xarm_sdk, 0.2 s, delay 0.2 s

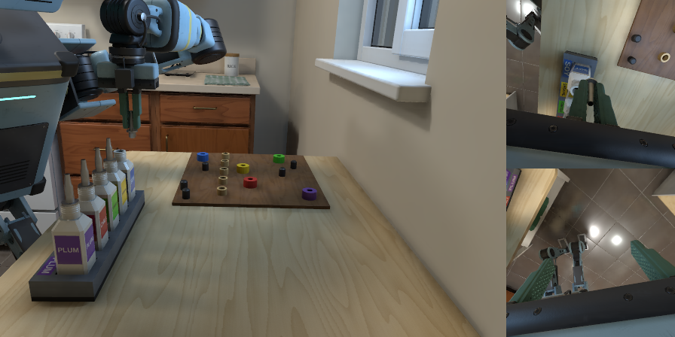R 358 -279 1041, 0 0 -100, 0 -100 0, 110. L 374 185 968, -1 0 -100, 77 64 0, 10. Base. Camera 1062 -317 1153, -56 76 -32, 80 60 4
right.set_servo_cartesian([357.9, -279.3, 1041.1, 179.9, 0.0, 0.0])
right.set_gripper_position(850)
left.set_servo_cartesian([374.4, 185.4, 968.4, -179.8, -0.4, 130.0])
left.set_gripper_position(81)
base.move(0.0, 0.0, 0.0)

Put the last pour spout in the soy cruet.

right.set_servo_cartesian([357.9, -279.2, 1041.1, 180.0, 0.0, 0.0])
left.set_servo_cartesian([382.1, 146.8, 960.1, -179.6, 0.1, 130.1])
left.set_gripper_position(3)
